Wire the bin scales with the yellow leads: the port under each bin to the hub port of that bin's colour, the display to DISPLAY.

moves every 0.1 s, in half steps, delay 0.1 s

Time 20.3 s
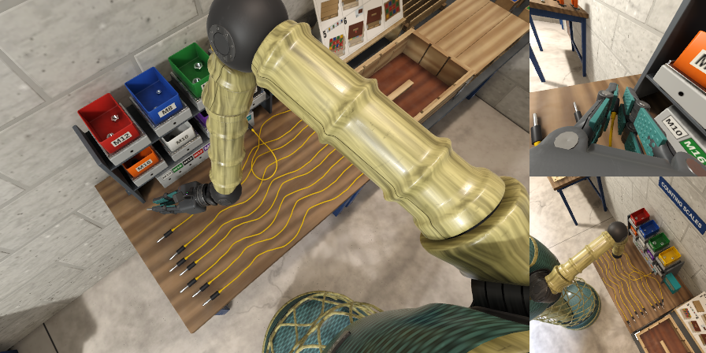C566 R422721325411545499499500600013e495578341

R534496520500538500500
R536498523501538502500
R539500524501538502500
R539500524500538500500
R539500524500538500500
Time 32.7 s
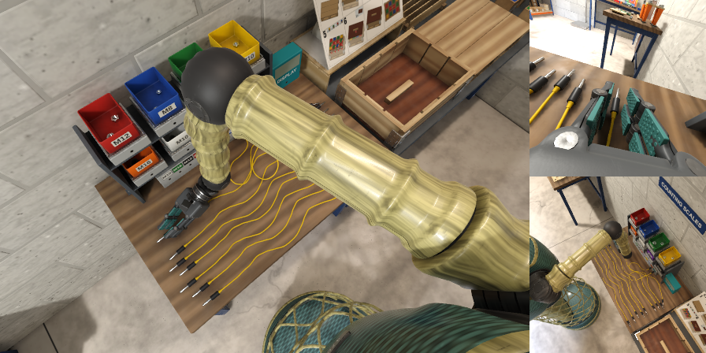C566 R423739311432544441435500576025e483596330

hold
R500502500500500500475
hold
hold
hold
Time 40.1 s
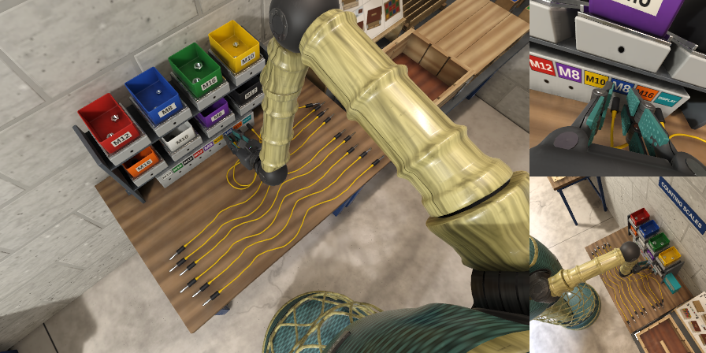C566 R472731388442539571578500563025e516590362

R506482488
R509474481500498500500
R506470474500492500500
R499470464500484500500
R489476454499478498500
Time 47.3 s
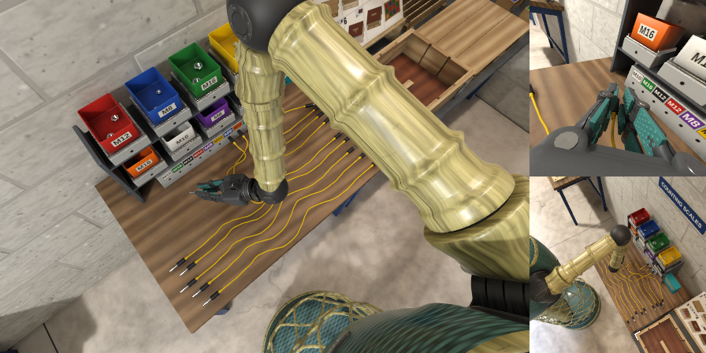C566 R454719336412544517519500598013e502575348

R528500549500538500500
R530500550500538500500
R530500550500538500500
R529502548500536500500
R528504549500534500500
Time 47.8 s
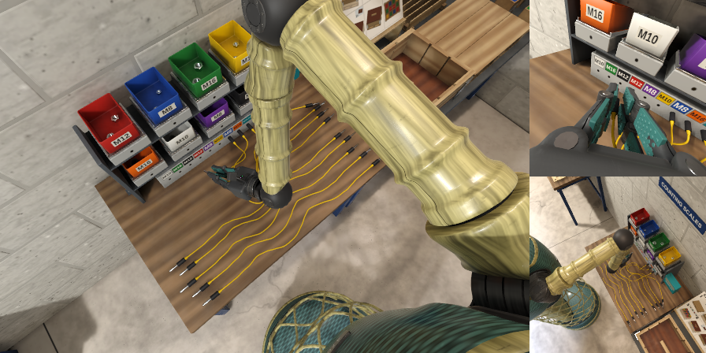C566 R463719350423545546552500586013e507577353

R527508555500532500500
R525512559500528500500
R521514557500522500500
R518514549502516499500
R513512535502510499500
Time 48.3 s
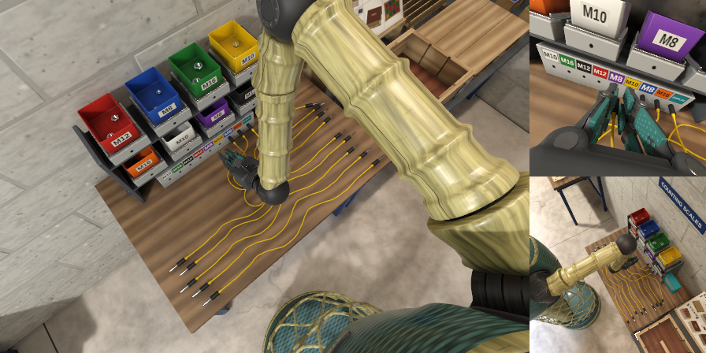C566 R470722365439545565573500568013e512580357

R509508523500506500500
R504504509500504500500
hold
hold
hold
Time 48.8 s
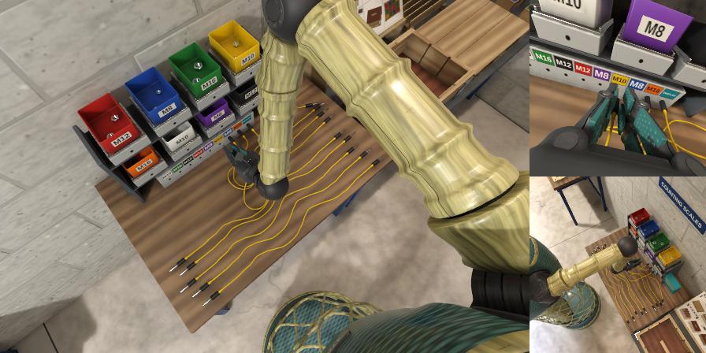C566 R472724371443545569577500564013e514582359

hold
hold
R496508505
R493516507
R488526511500502500500
R486532515500504500500
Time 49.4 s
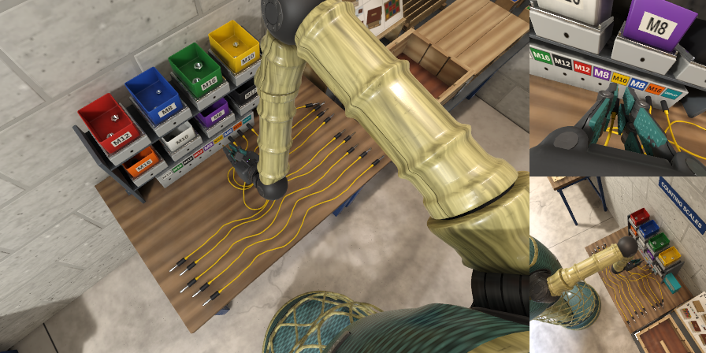C566 R471726372443545569577500564013e513583359

R486526515
R486514515
R487506516
R487502516501500502500
R484500519506500505500
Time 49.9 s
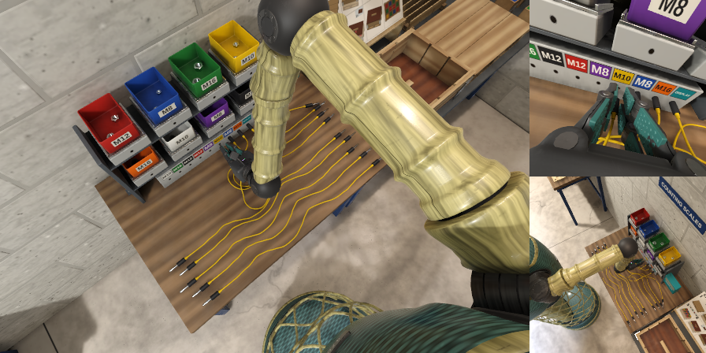C566 R468731376444545570578500563013e512588359

R482500520510500507500
R479498522511500509500
R479498525511500509500
R477498526509500509500
R482498520
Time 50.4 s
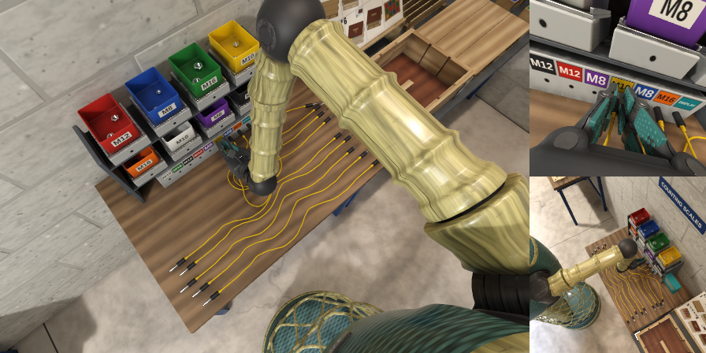C566 R464731381442537573578500562013e511593358

R484498519
hold
hold
R493498507
R500498497
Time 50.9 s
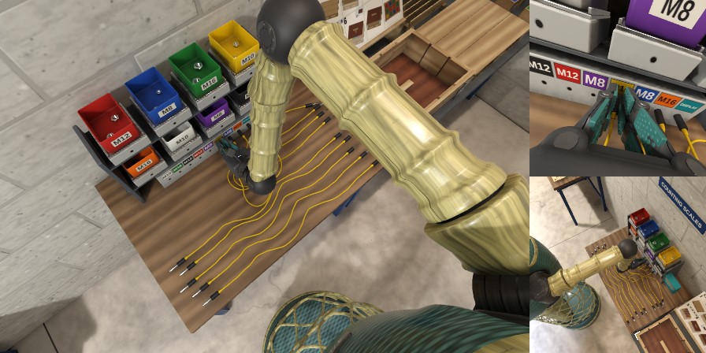C566 R463732382442536573578500563013e511593359

R502498496
R502498496
hold
hold
R500498500
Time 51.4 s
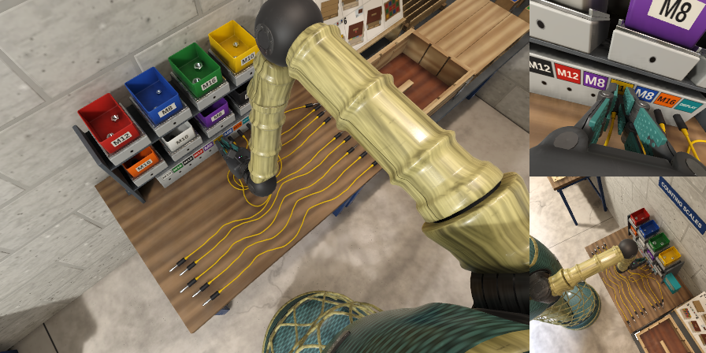C566 R463732382441534574578500562013e510594358

hold
hold
hold
R502500499500500500511
hold
hold
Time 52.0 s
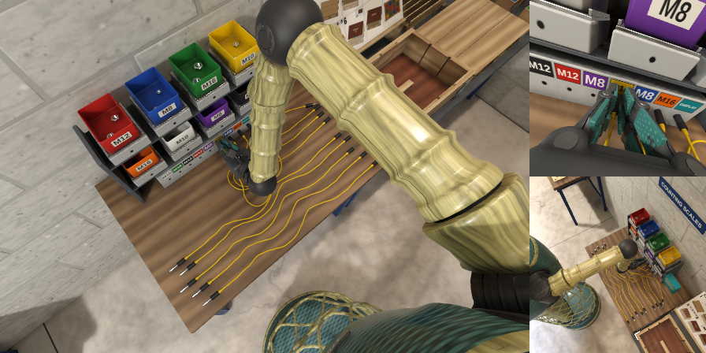C566 R463731382441534573578500563013e511594359

hold
R500496497
R503490493
R506482488
R509474481500498500500
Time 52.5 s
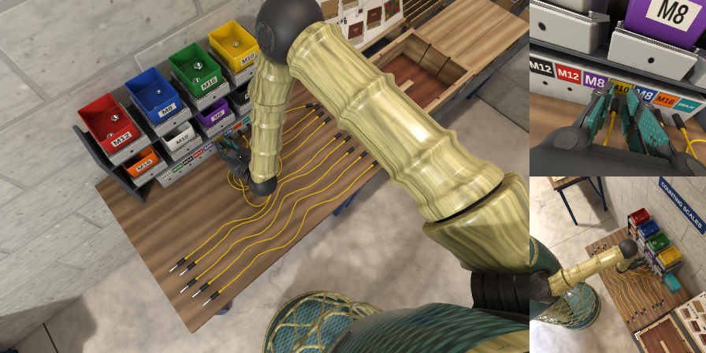C566 R464731381441534573578500563024e511593359

R507470475499494498500
R503470466499488498500
R497474455498480497500
R489482447497472495500
R481488442498466494500
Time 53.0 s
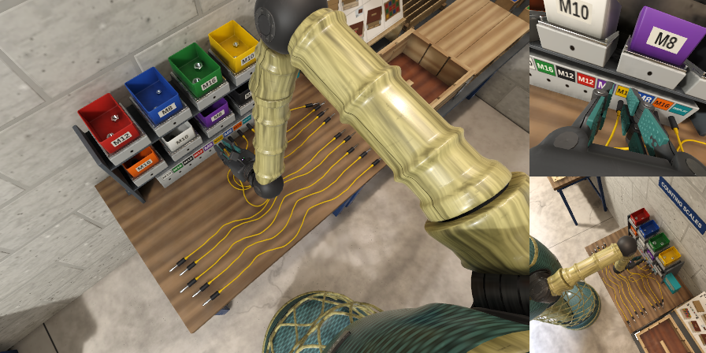C566 R465723373435536567572500570024e510585357

R479492439495464493500
R479492439495464493500
R480494441495464493500
R479494439497462495500
R479494439498462497500
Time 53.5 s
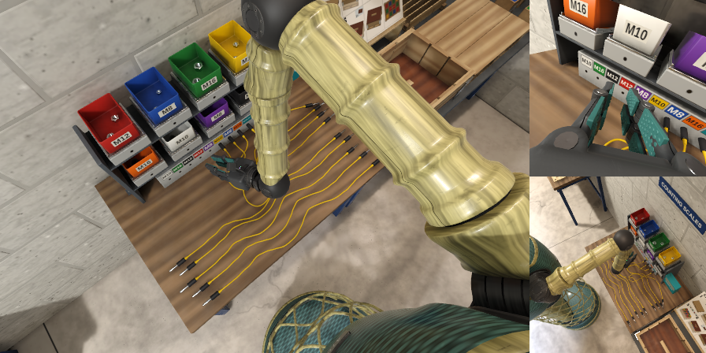C566 R460721356420543541545499589024e506578352

R480498438498462497500
R480498438499462498500
R480500438500462500500
R479500439500462500500
R479500439500462500500
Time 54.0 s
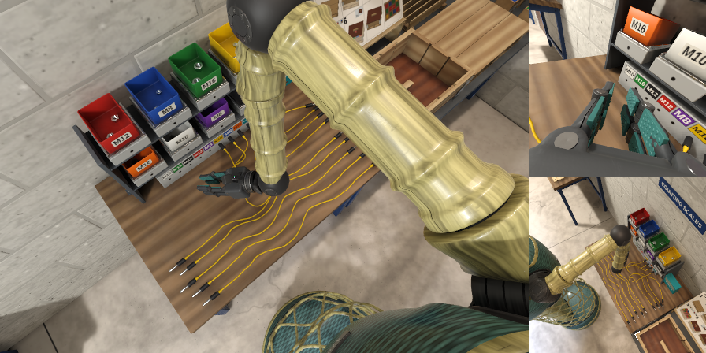C566 R454720340411545510511500599024e501575347

R480500438498462501500
R480498438498464501500
R480498438500464500500
R479500436500462500500
R480500438500462500500
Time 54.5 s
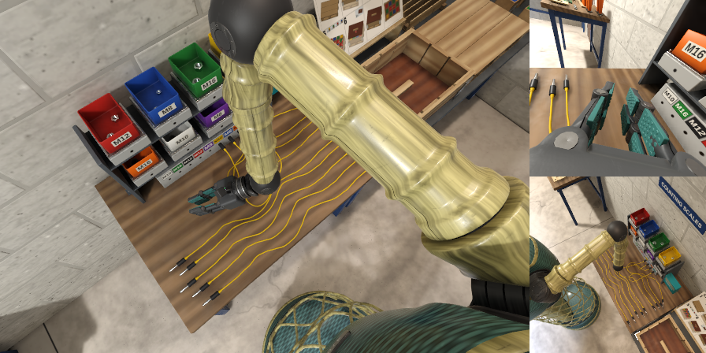C566 R448720323413545479476500597024e495575340

R480500438500462500500
R480504438500464500500
R483512438500468500500
R483522438500474500500
R481530440500478500500
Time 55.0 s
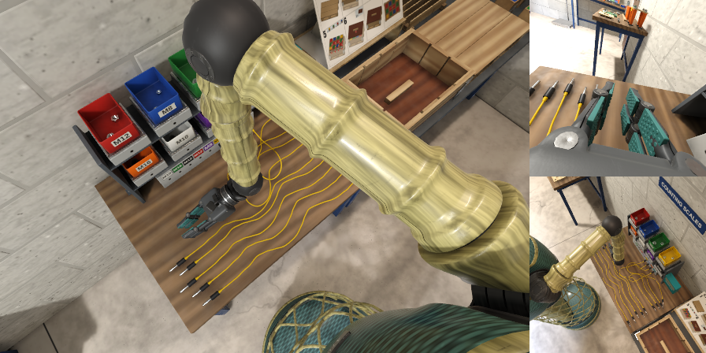C566 R443722306425545451445500584024e487576331

R482532447500484500500
R487528458500490500500
R492522471500494500500e494524499
R496514483500496500500e506512513
hold
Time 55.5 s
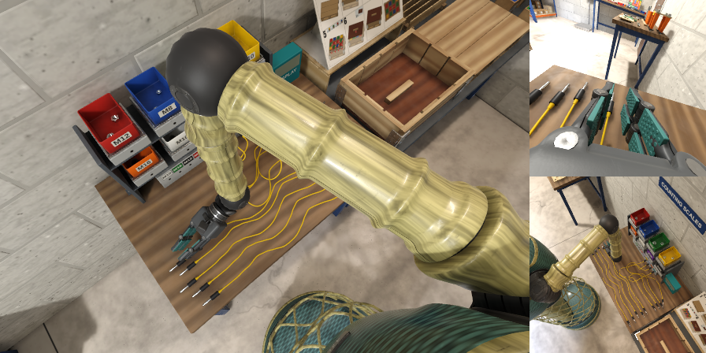C566 R439729293432545441434500575024e482584326

hold
hold
hold
hold
R500500500
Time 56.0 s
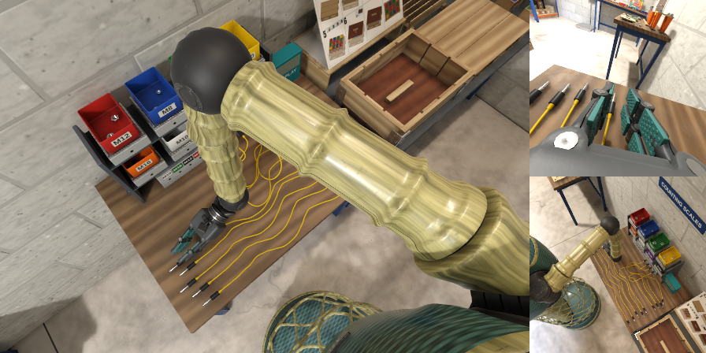C566 R438730292433545441434500575024e482584327

hold
R499502498
R495508496
R491516491500502500500
R487524489
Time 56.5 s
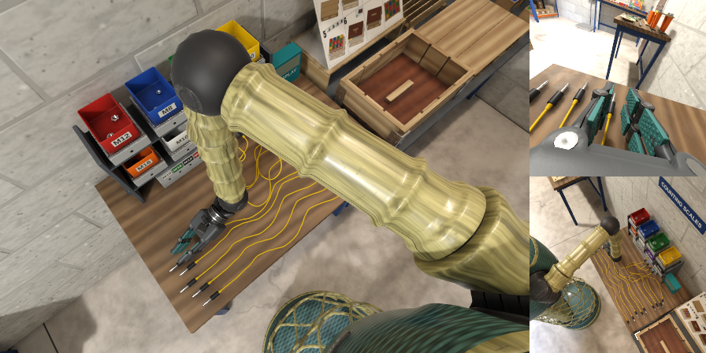C566 R438731291433545441434500575024e482585327

R489528488500502500500
R493526493
R498522497500502500500
R499514498
R500508500
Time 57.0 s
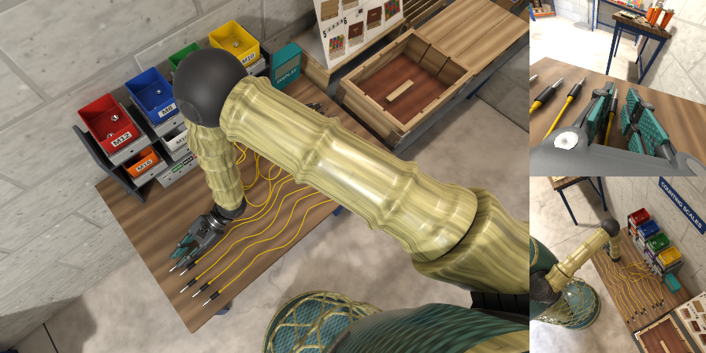C566 R436738289432544442435500576024e481592326

R500504500
hold
hold
R500502500499500498477
hold
hold
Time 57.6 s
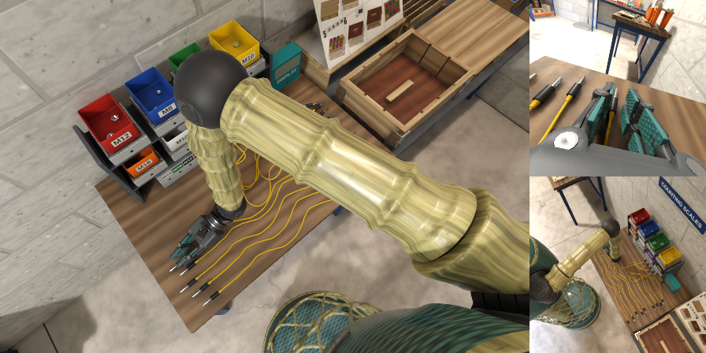C566 R435739290432544442435500576016e481593327

hold
R502498499
R502490499
R500478500
R500466500
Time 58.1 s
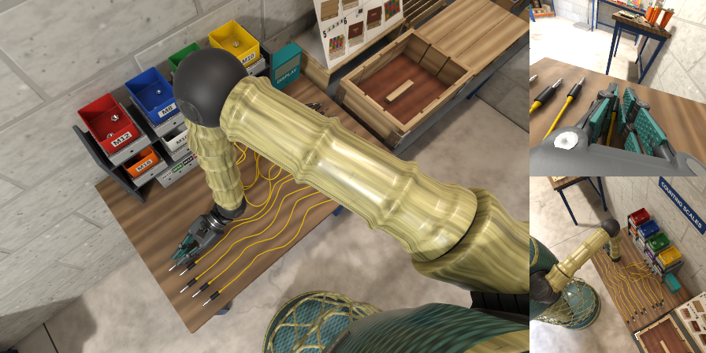C566 R436737290432545442435500576013e481592327

R502456506500504500500
R505454514500510500500
R509456523500516500500
R512466533500522500500
R514472544501528502500
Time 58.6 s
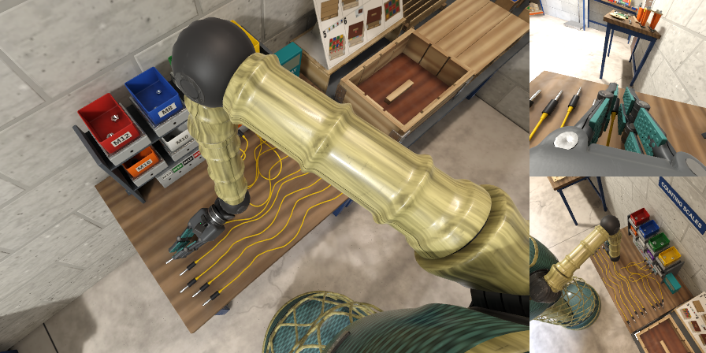C566 R437726294427545449443500582013e483581328

R517478552501534502500
R519482555500536500500
R518484553498536501500
R518486553500536500500
R518488553500536500500
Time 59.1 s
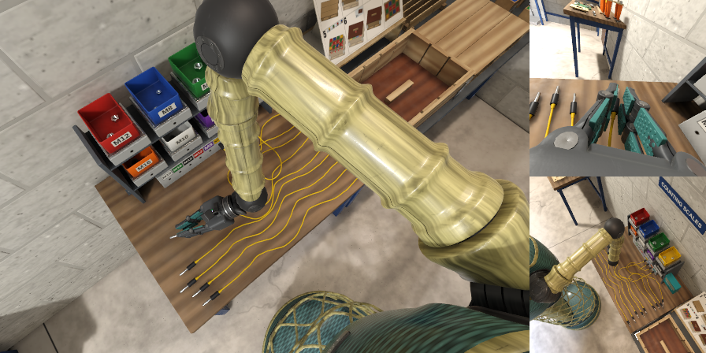C566 R442721308414544475472500596013e491576336

R520492552500536500500
R520496552500536500500
R520498552500536500500
R520500552500536500500
R521500554500538500500
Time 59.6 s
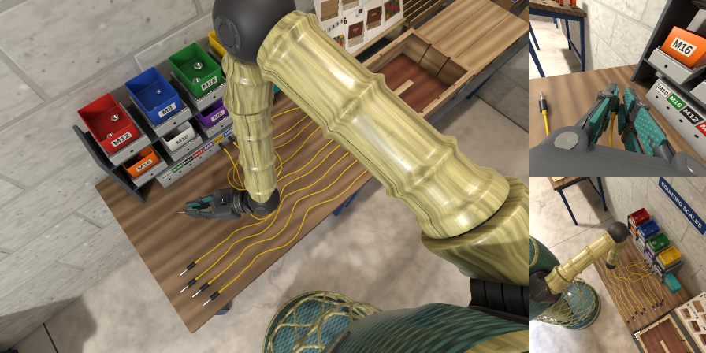C566 R448719322411545504505501600013e497576343

R523500553500536500500
R522500551502536499500
R522500551502536499500
R522500551500536500500
R522500551500536500500
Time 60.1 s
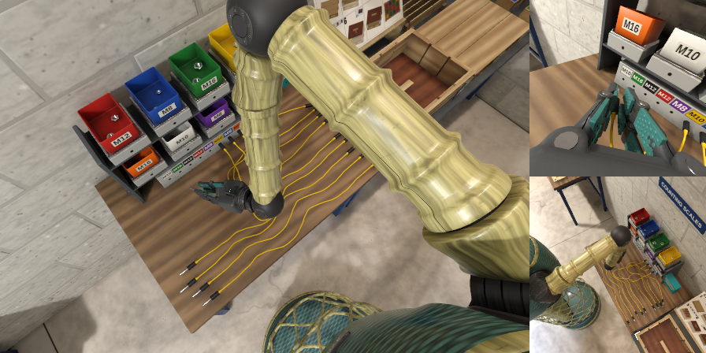C566 R454719337418545534539500592013e501577347

R522500551500536500500
R523500553500536500500
R522504555500534500500
R521508557502530499500
R519512558503524500500
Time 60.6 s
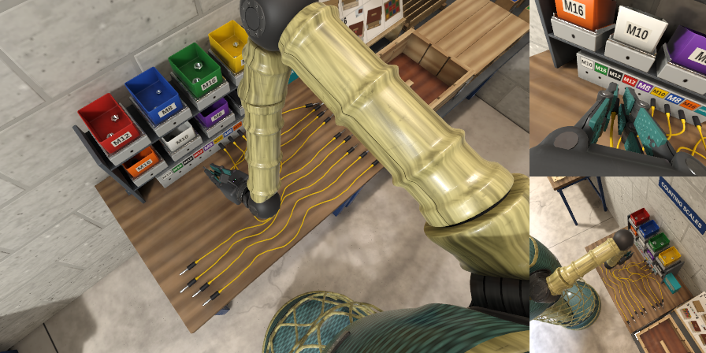C566 R460720352433545559566500575013e506579352

R516516553501520502500
R514516544500514500500
R510510532500510500500
R506506518
R500502507500502500500
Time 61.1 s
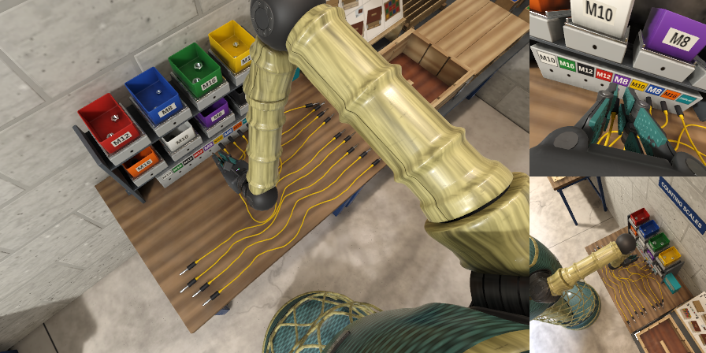C566 R464724364442544569577500564013e509583356

hold
hold
hold
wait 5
R497508502
R492518506
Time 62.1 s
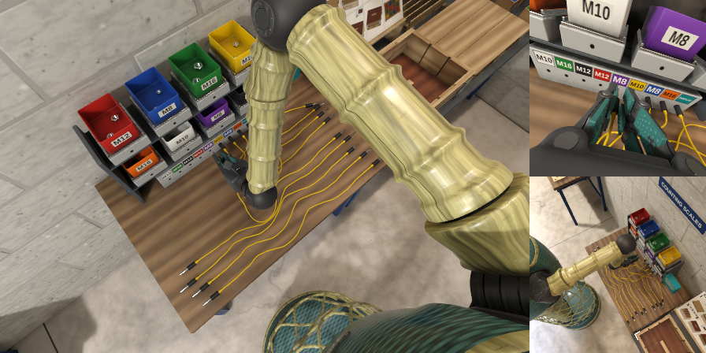C566 R464724364442544569577500564013e510583356

R490528510500502500500
R489532515
R487526516
R487514516
R488506514
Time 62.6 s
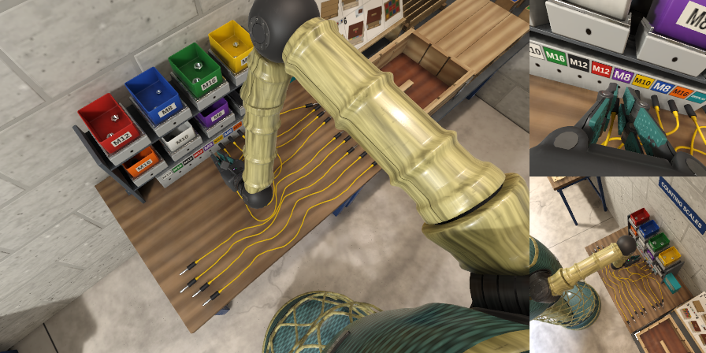C566 R461731368443544569577500563013e508589356

R486500515501500502500
R484500519505500504500
R479500522507500507500
R477500523509500509500
R477498526509500509500
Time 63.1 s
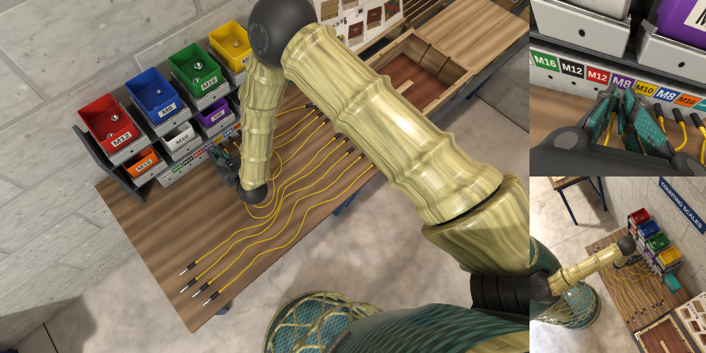C566 R457732373442540571578500563013e507592356

R475498530
R477500526505500504500
hold
hold
R495498506
